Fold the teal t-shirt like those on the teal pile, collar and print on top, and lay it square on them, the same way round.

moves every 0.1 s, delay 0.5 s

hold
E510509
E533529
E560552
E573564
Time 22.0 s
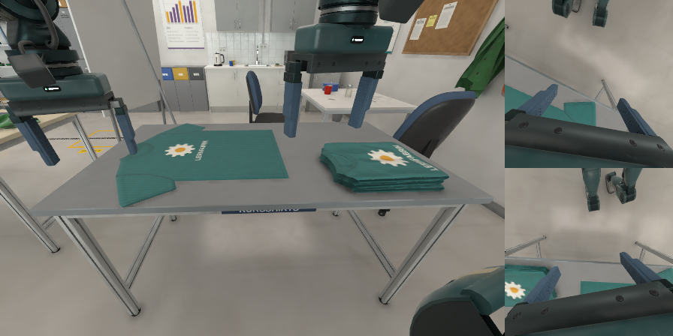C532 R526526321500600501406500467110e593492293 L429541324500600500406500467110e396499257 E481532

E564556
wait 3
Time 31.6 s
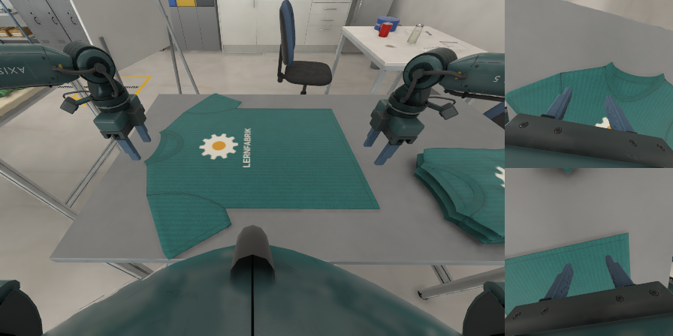C548 R579589343499600500499500400060e617520280 L423589345500600500501500600060e383517283 E500549

R500510499 L501510499
R500518499 L501518498
R500523499 L501523497
R499527499 L502527497
R499528499 L502529496
R499528499 L502528496
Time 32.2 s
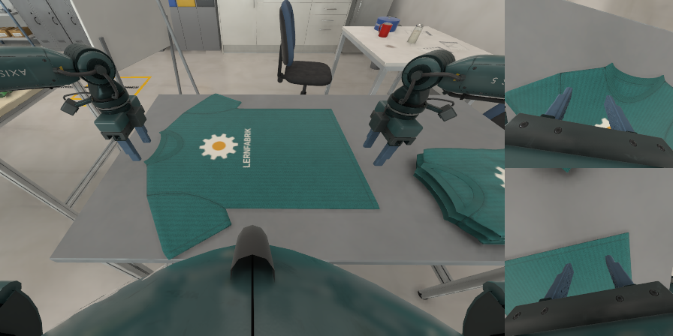C548 R579591343500600500499500400060e617520280 L423591345500600500501500600060e383518283 E500549

R500525499 L501525497
R500519499 L501519498
R500512500 L501513499
R500506500 L500506499
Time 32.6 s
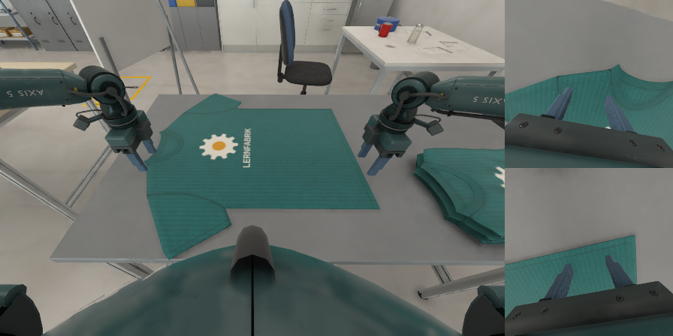C548 R579602343500600500499500400060e617524282 L424602343500600500501500600060e383522285 E500549

hold
L500500500
hold
R500500500
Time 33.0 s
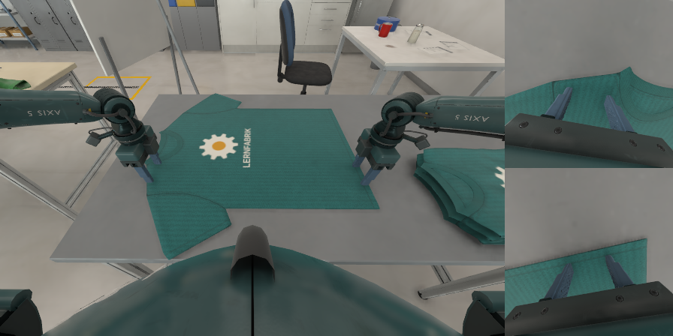C548 R579611342499600500499500400060e616528283 L424611342500600500501500600060e383526286 E500549

R500501500 L500501500
R500502500 L500502500
R501504500 L500504500e499506500
R501505500 L500505500e498508499
R501506500 L499506500
R501506499 L500505500
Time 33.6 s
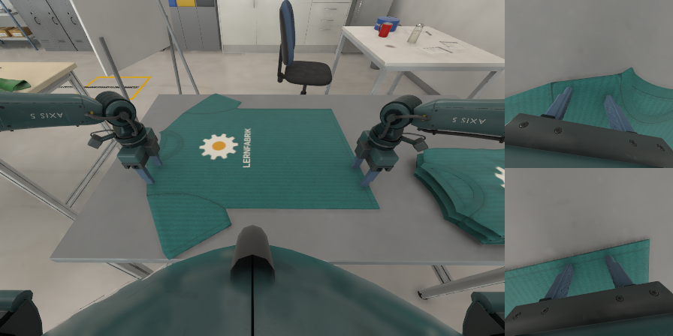C548 R579611343499600500499500400060e616528283 L424611342500600500501500600060e383526286 E500549

R501507499 L501504500
R501508499 L500503501
L500502501
hold
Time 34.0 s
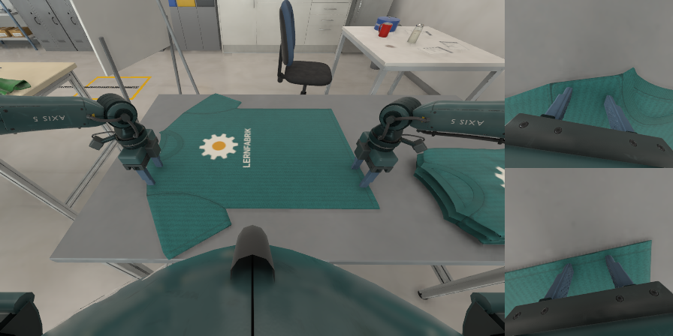C548 R579612343499600500499500400060e616528284 L424613342500600500501500600060e383528287 E500549

hold
R501507499 L500502501
R501506499 L500503501
R500505499
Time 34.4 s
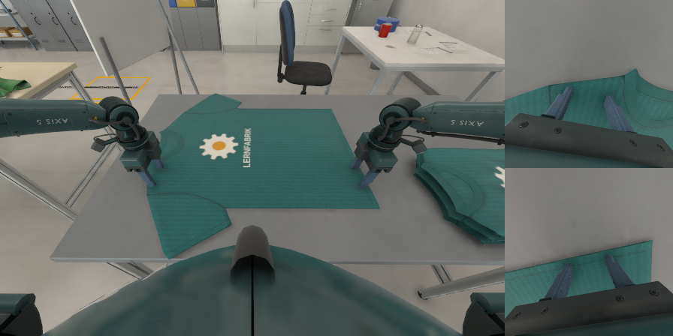C548 R579613343499600501499501400060e616529284 L424614342500600500501500600060e384529287 E500549

R500504499 L500504500
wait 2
R500504499499500500490 L500504500500500500490
R500504499499500500490 L500504500500500500490
L500504500500500500490
R500504499499500500504 L500504500500500500503
R500504499499500500497 L500504500500500500497
hold
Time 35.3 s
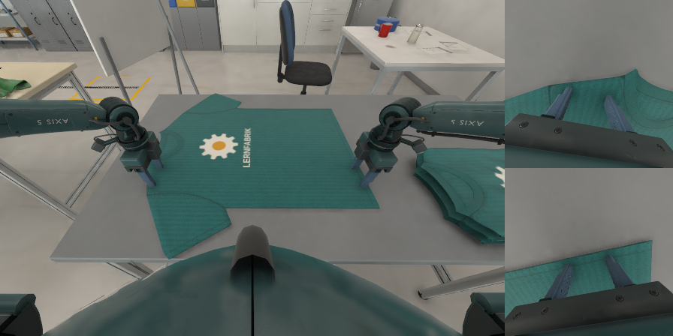C548 R579612343500600501499501400059e616528284 L424615342500600500501500600060e383529287 E500549

hold
hold
R501504499500500500492 L500504500500499500491
hold
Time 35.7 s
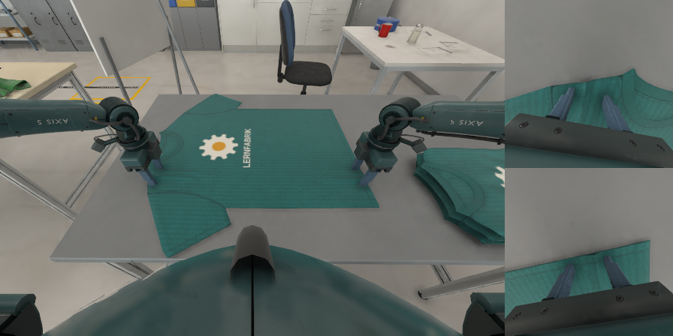C548 R579612343500600500499500400053e616528284 L424615342500600500501500600051e383529287 E500549

L499504500500500500503
hold
R501504499499500499494 L499504500500500500495
hold
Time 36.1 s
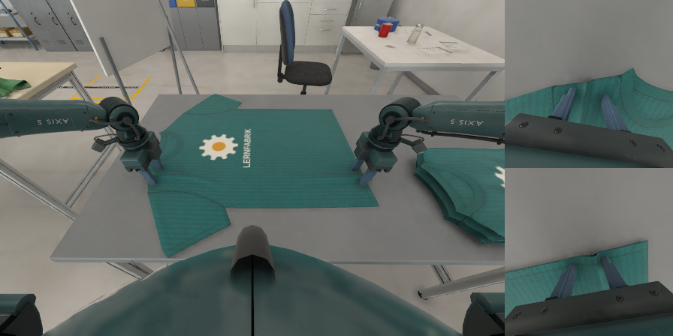C548 R579612343500600501499501400040e616528284 L424615342500600500501500600039e383529287 E500549

R500504500499500500500
hold
R500504499499500500494 L500504499499500501493
hold
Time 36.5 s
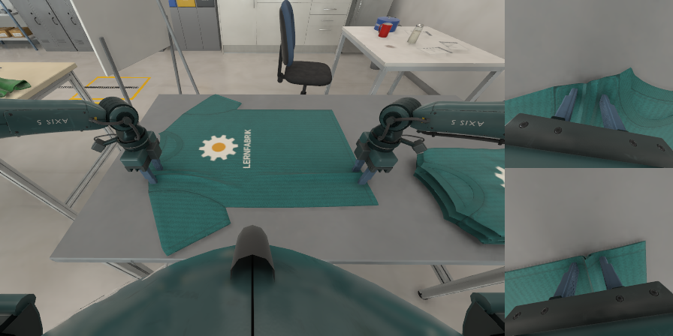C548 R579612343500600501499501400034e616528284 L424614343500600501501499600042e383529287 E500549

L499504500500500500500
hold
R501504499500500500494 L499504500500500500494
hold
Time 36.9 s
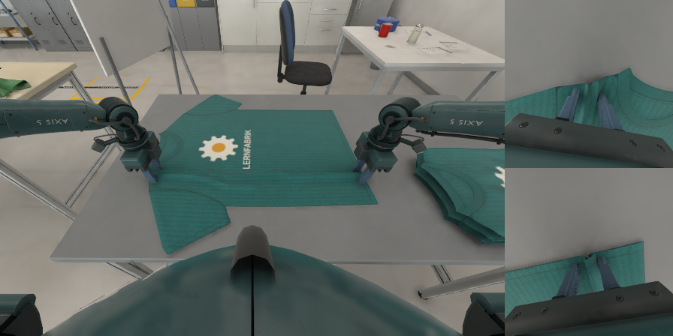C548 R579612343500600500499500400028e616528284 L424615342500600500501500600028e383529287 E500549

hold
hold
R501504499499500500494 L499504499499500500493
hold
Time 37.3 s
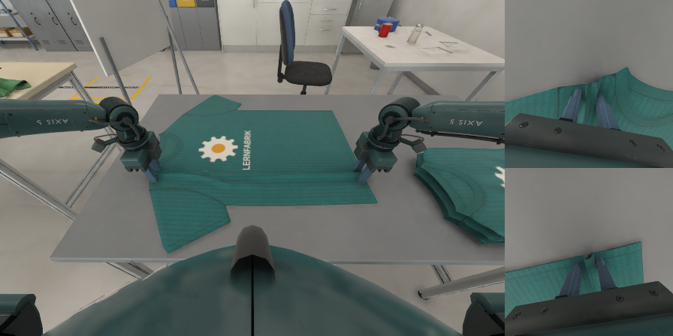C548 R579612343500600501499501400022e616528284 L424615342500600501501499600023e383529287 E500549

R500504500
hold
R500504499499500500494 L500504500500500501494
hold
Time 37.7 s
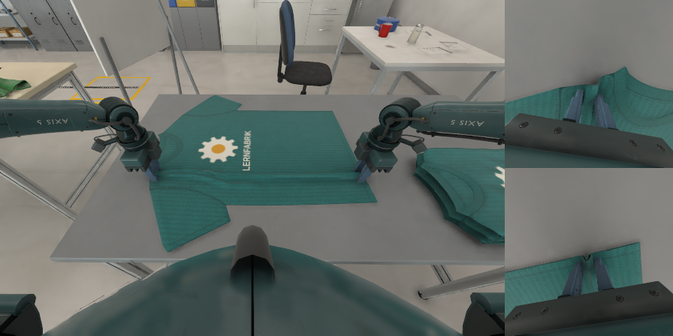C548 R579612343500600501499501400017e616528284 L424614342500600500501500600016e383529287 E500549

hold
hold
R501504499500500500495 L499504499499500500495
R501504499500500500495 L499504499499500500495
hold
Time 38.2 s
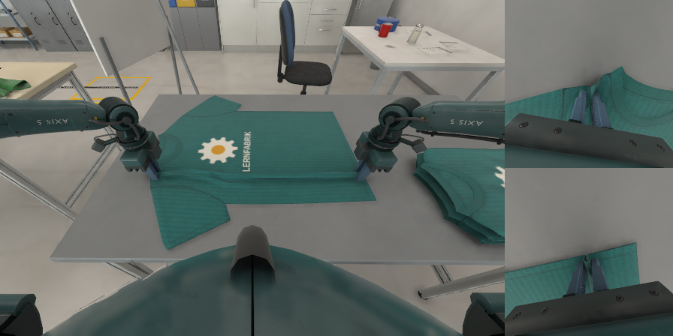C548 R579612343500600500499500400011e616528284 L424615343500600501501499600010e383529287 E500549

hold
hold
L499504499500500500490
hold
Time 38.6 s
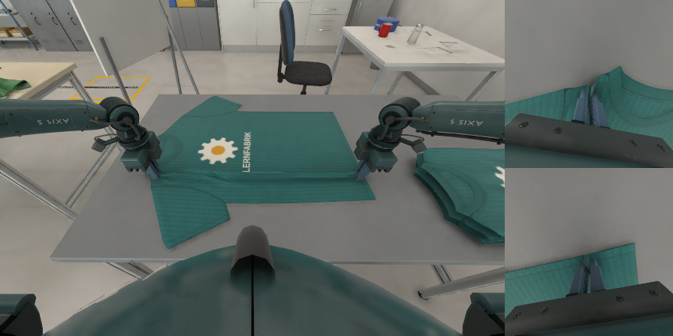C548 R579612343500600501499501400005e616528284 L424614343500600500501500600005e383529287 E500549

hold
hold
hold
hold
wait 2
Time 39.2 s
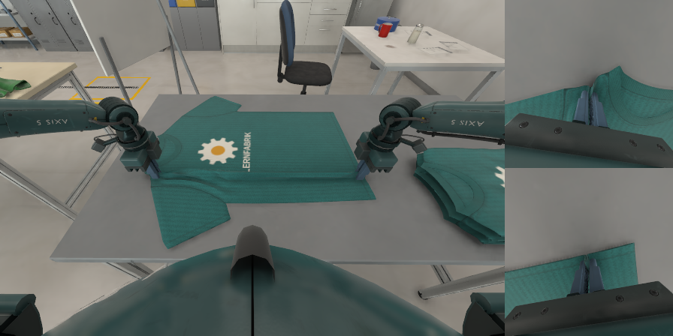C548 R579612343499600501499501400005e616528284 L424614343501600501502499600005e383529287 E500549

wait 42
R502498500 L498498499
R502492500 L497492500
R501485501 L499485501
R501481502 L500481501
R501480503 L500480502
R500479504 L499479503
R500477504 L500477504
R500476505 L500476505
R500475507 L500475506
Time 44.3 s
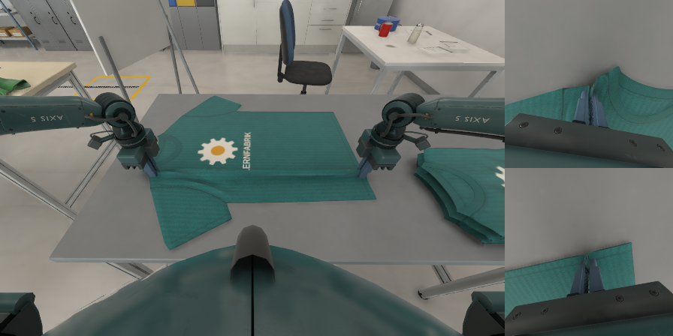C548 R580608343500600500499500400005e617527282 L424610342500600500501500600005e382527285 E500549

R500475508 L500474507
R500474509 L500473509
R501473509 L500473509e506487503
R501472510 L499473510
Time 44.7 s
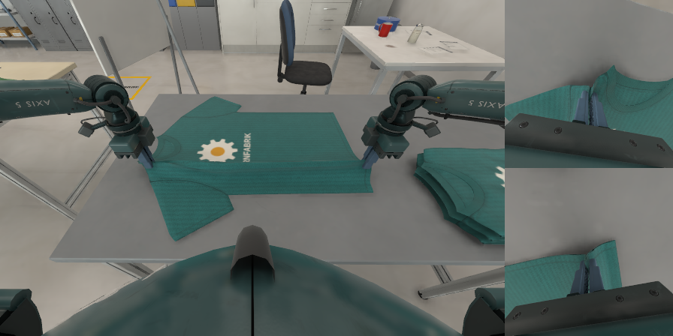C548 R580599344500600500499500400005e617524281 L424601344500600500501500600005e382524284 E500549

R500472511 L500472510
R500472511 L500472510
R501473511 L500473510
R501473511e490487506 L500473510
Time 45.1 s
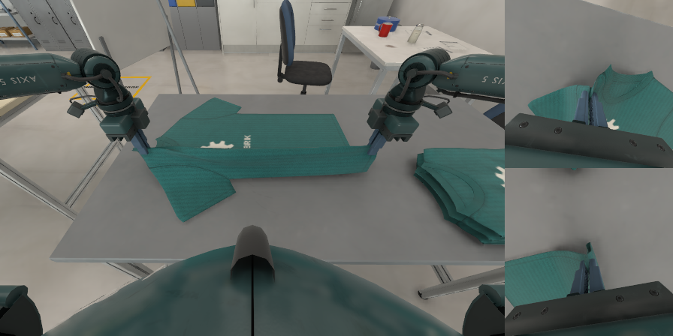C548 R580587348499600500499500400005e616520282 L424589347500600500501500600005e384519285 E500549

R500474511 L500474511
R500475511 L500475511
R501475511 L500475511
R501476511 L500476511
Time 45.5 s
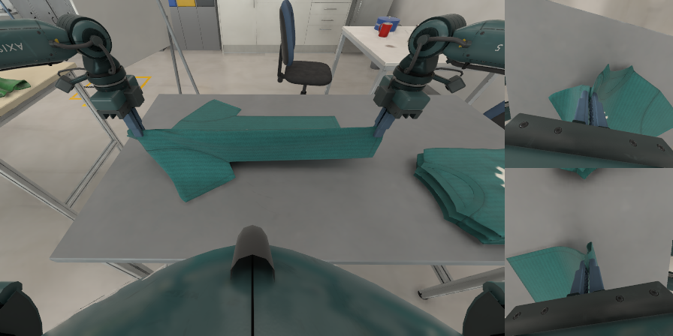C548 R580575352499600500499500400005e613516284 L424577352500600500501500600005e387515286 E500549

R500477511 L500477510
R500478511 L500479510
R501480510500500499500 L500480510
R501482510 L500482510
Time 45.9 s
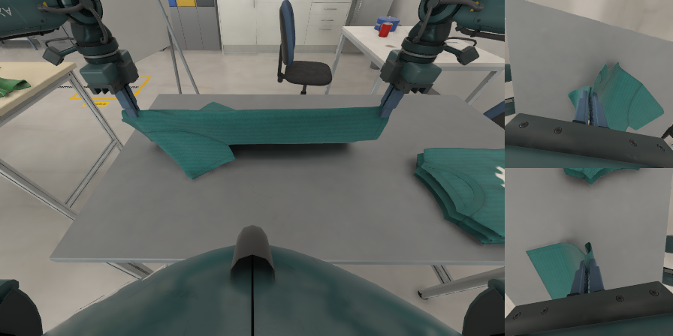C548 R580564357499600500499500400005e608511287 L424566356500600500501500600005e391511289 E500549

R500483509 L500483509
R500485508 L499485508
R500488507 L500487506
R500493504 L500493504
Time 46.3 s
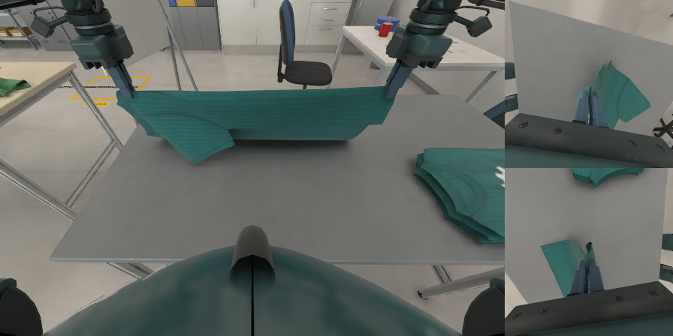C548 R580554361499600500499500400005e603508290 L424556361500600500501500600005e396508292 E500549

hold
hold
hold
R501500500
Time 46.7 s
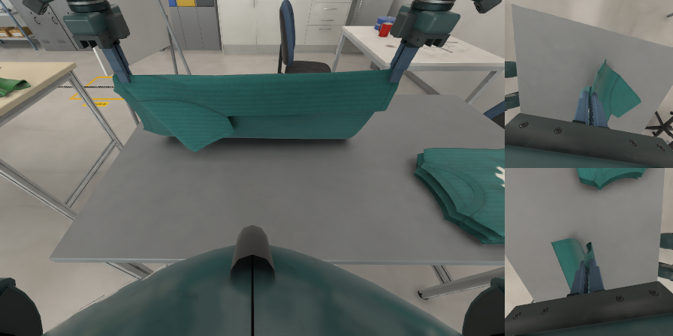C548 R580547365500600500499500400005e598506293 L424549365500600501501499600005e400506294 E500549

hold
hold
hold
hold
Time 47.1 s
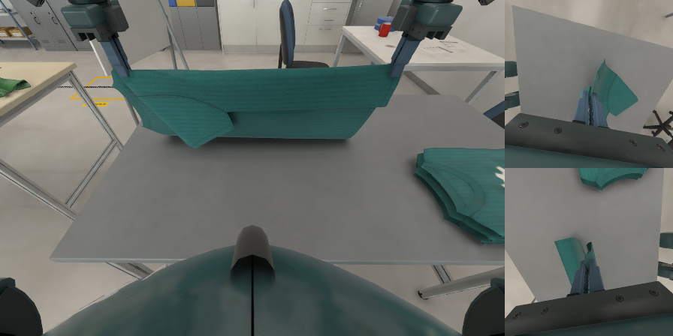C548 R580546366500600500499500400005e597506294 L424548365500600501501499600005e401506294 E500549

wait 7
R500505500 L500505500
R500510500501500500500 L500510500
R500514499 L500514499
R500515498501500500500 L500514498501500500500
R500515497502500500500 L500515497502500500500
R500516495502500500500 L499516496503500500500
R500516492503500500500 L499516493503500500500
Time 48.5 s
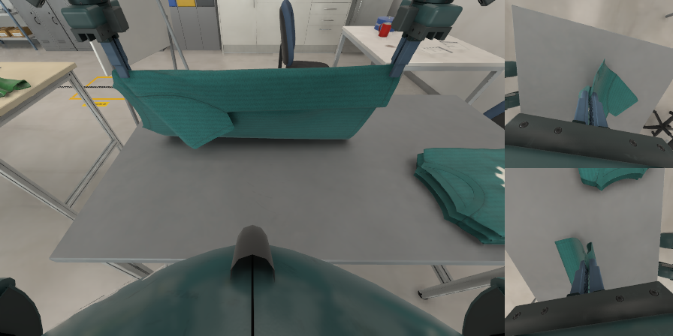C548 R580548366500600500499500400005e598507293 L424550365500600501501499600005e400507294 E500549

R500516489503500500500 L500515489503500500500e485501488
R500513485504500500500 L500513485504500500500
R500511482504500500500 L500510482504500500500
R499508479503500500500 L499508479503500500500
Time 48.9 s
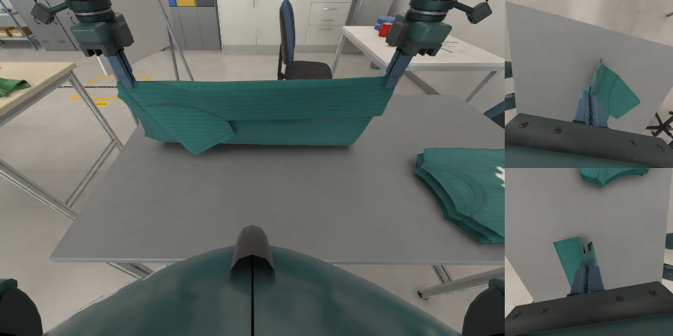C548 R580554365500600503499503400005e602509291 L424556364500600502501498600005e396509293 E500549

R500507477503500500500 L499507478503500500500
R500508477503500500500 L499508478504499500500
R500510479504500500500e515504481 L500509480504499500500
R499513481504500500500e514505481 L500512481504500500500
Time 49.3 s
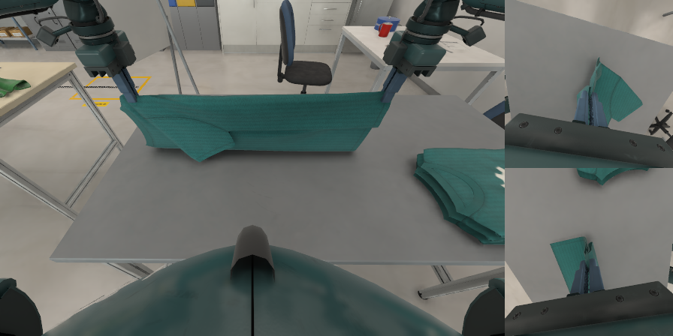C548 R580561359500600508499508400005e610512285 L424563359500600508501492600005e389511287 E500549

R499515481503500500500 L499515482504500500500
R500516482503500500500 L499516483504500500500
R500516483503500500500 L499516484503500500500
R500516485504500501500 L500517485503500500500
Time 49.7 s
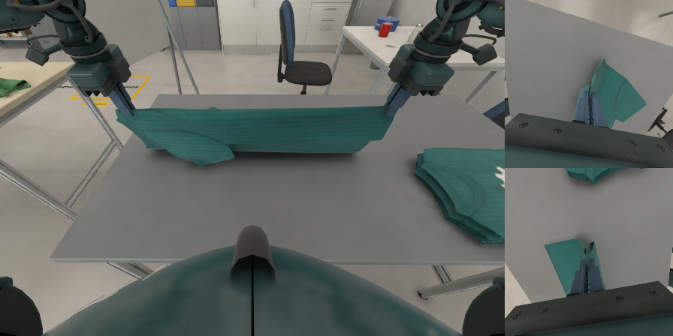C548 R580564350500599513499513401005e618514276 L424566350500599513501487599005e381513279 E500549

R499516486504500500500 L500517486503500500500
R499516486503500500500 L499516487504500500500
R500516487503500500500 L499516488504500500500
R501516488503500500500 L500515489503500500500
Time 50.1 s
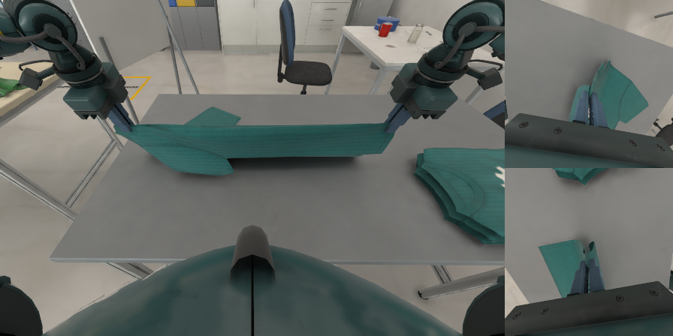C548 R580571342500598519499519402005e623517269 L424572342500598519501481598005e376517272 E500549

R500515490503500500500 L500515489503500500500
R500514491502500500500 L500514491503500500500e496504492
R500513492502500500500 L499513492
R500512493502500500500 L500511493502500500500
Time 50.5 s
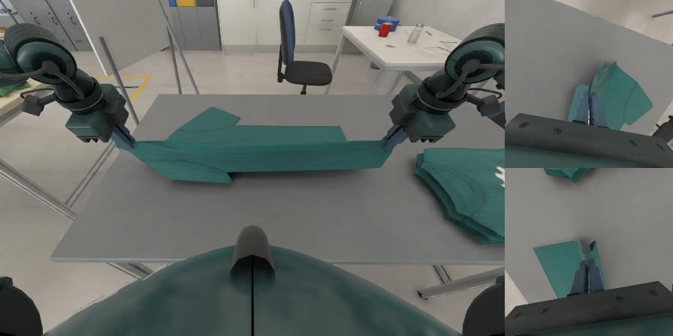C548 R580578336500597524499524403005e627522263 L424580336500597524501476597005e372521267 E500549

R499510494502500500500 L500510494
R499505496 L500506497501500500500
hold
hold
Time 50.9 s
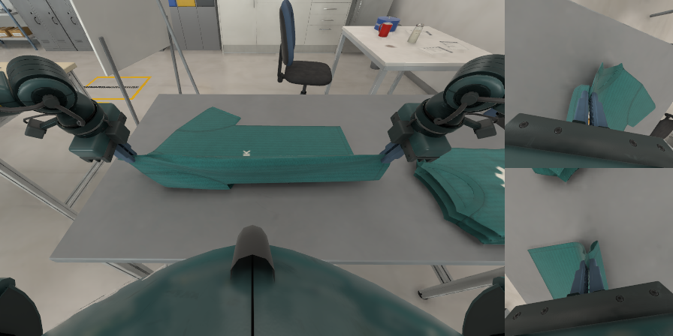C548 R580584332500596528499528404005e629526259 L424586332500596528501472596005e370523264 E500549

hold
hold
hold
hold
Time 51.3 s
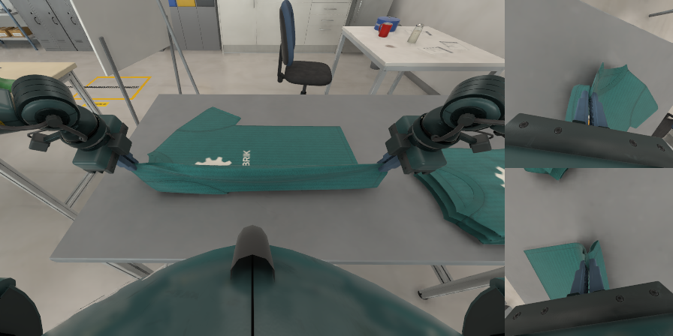C548 R579588330500595530499530405005e630527258 L424590330500596529501471596005e369525263 E500549

hold
hold
hold
hold
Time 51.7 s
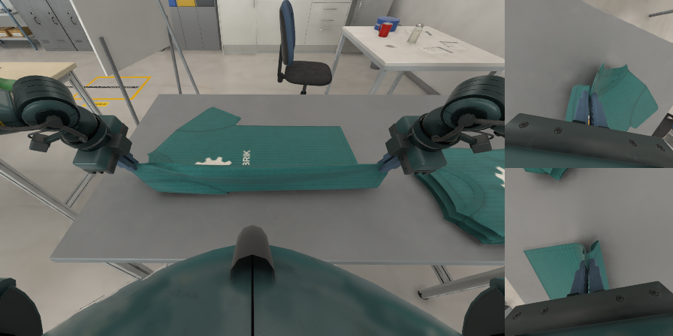C548 R579587330500595530499530405005e629527258 L424589330500596529501471596005e369525263 E500549

hold
R500504498 L500504497
R500509495 L499508494
R500511491 L499511492
R500510490 L500511490
R500510488 L500510488
R500509485 L500509486
R500507483 L499507483
R500506482 L499506482
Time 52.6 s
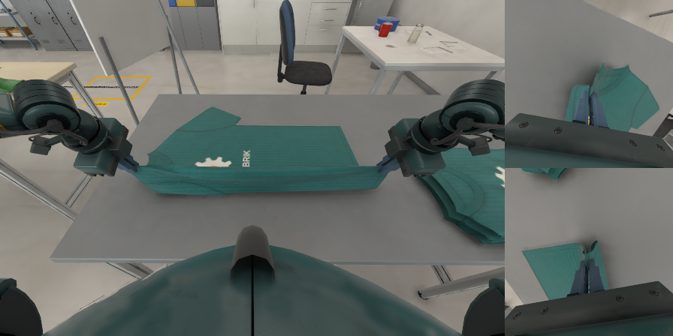C548 R579590329500596530499530404005e630529257 L423592328500596529501471596005e369526261 E500549

R500505481 L499506482
R500506482 L500507483
R499507484499500500500 L500507484
R499508487 L499508487
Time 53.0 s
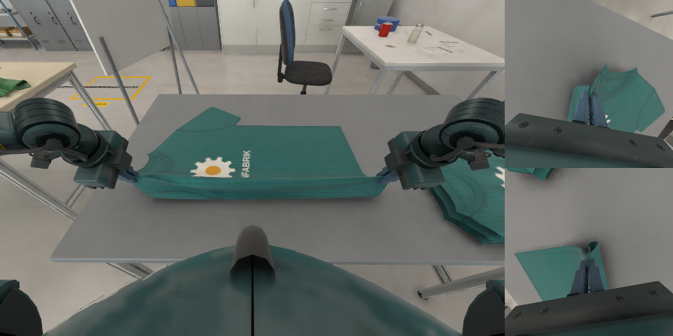C548 R579594323500595530499530405005e631532252 L424596323500596529501471596005e367529257 E500549

R500508490498500500500 L499509490499499500500
R500508492 L500508492498500500500
R500505495 L500504496
hold
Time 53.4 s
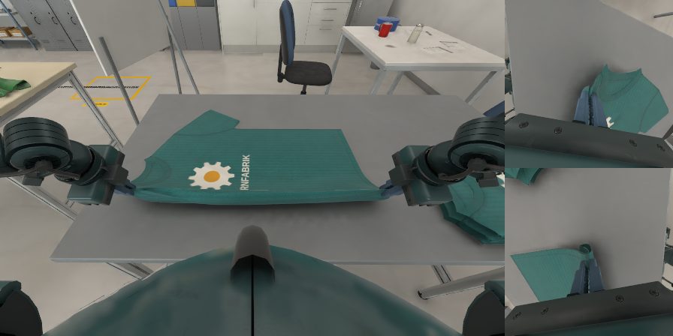C548 R579597315500595530499530405005e633535246 L423599315501596529501471596005e365532252 E500549

L500500500
L500500500
hold
hold
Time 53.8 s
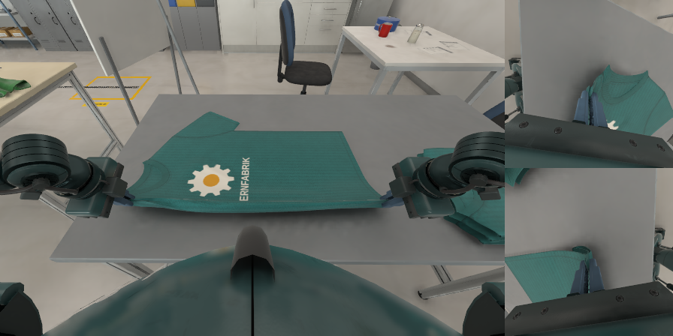C548 R579600311500596528499528404005e633536244 L423602311501596528501472596005e365534250 E500549

hold
hold
hold
hold
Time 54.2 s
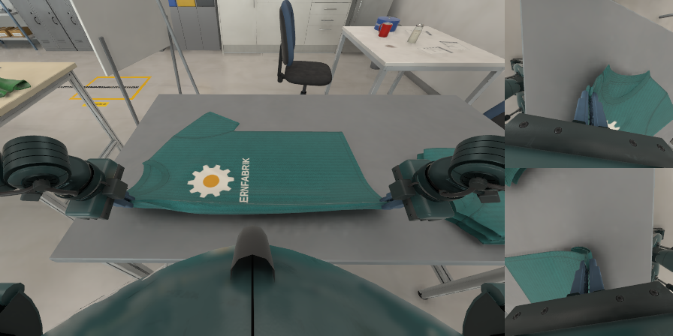C548 R579600311500596528499528404005e633536244 L423602311501596527501473596005e365534250 E500549

hold
R500503497 L500503498
R500506495 L500506496
R500508492499500500500 L500508494
R500509491 L500509492499500500500
R500510491499500500500 L500510491
R500510490499500500500 L500510490499500500500
R500510489 L499510489
R500509489499500500500 L499509489499499500500
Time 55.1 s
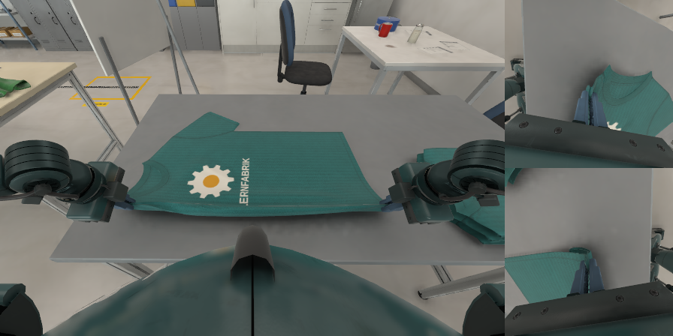C548 R579602309500596527499527404005e633537243 L423604309501596527501473596005e365534250 E500549

R500508489 L500509489
R500507489 L500508490
R500506490 L500506491
R500505493 L500504493
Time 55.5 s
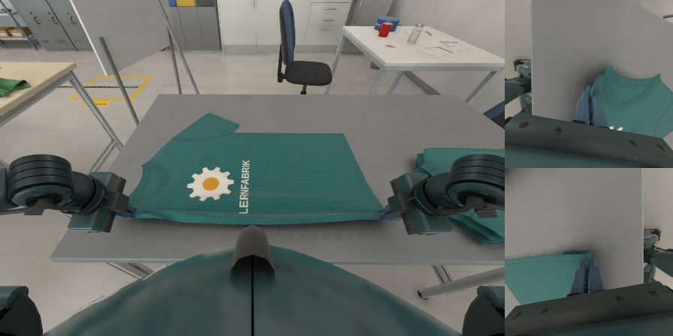C548 R579607305500597526499526403005e633538240 L423608305501597526501474597005e364536248 E500549

R500503496499500500500 L500503496
hold
hold
hold
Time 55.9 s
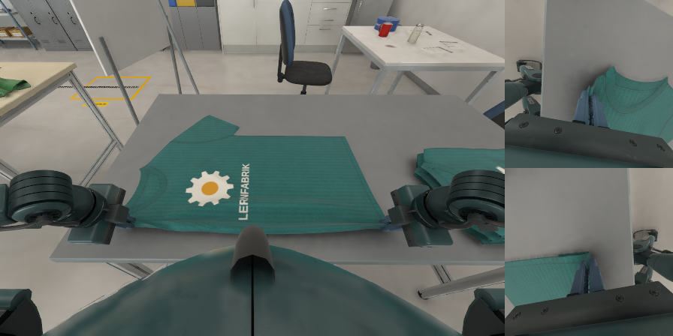C548 R579610300500597525499525403005e633539237 L423612301500597525501475597005e364537245 E500549

R500499500500500500517 L500499500499500500518
R500498500500500500540 L499498500499500500540
R502495500500500500538 L498495500500500500540
R503492500500500500540 L497492500500500500540
R505484503499500500534 L495484502499500501540
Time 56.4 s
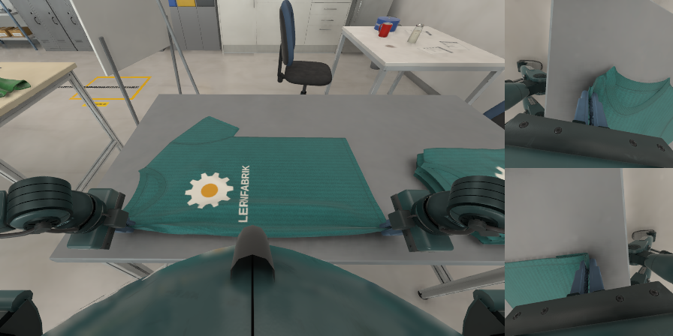C548 R579611299500597525499525403005e633539237 L423613300500597525501475597005e364537244 E500549

R507477507497500500500 L493476506497500501540
R507471514495500500500 L494470513495500500540
R504470517495500500500 L496470517495500500540
R501480512 L499480512497500500536
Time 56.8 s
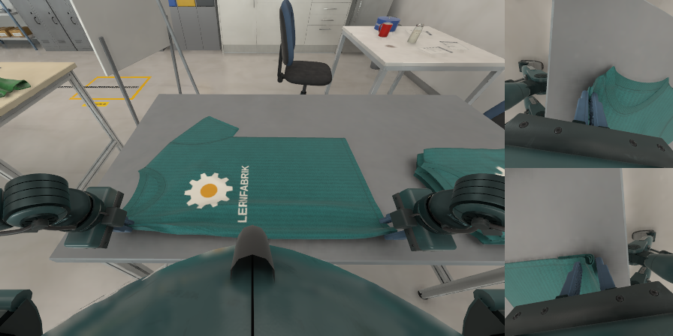C548 R580608299500597525499525403036e633540235 L423610300501597524501476597005e364538243 E500549

R500493504499500500500 L500493504
hold
hold
hold
